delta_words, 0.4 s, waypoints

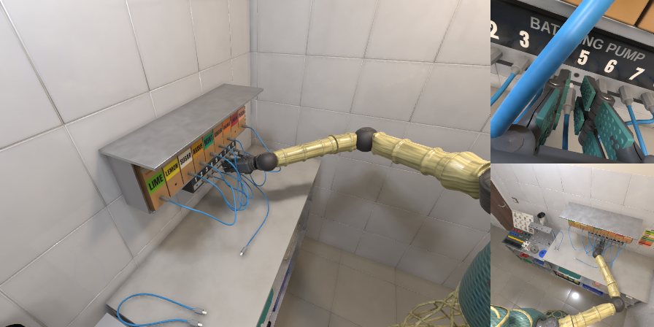R -106 673 946, -83 37 41, 44 0 90, 16. Base. Camera 919, -1 57 82, 100 2 0

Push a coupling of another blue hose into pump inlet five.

R right 0 tipaway 0 close 16 B500500500
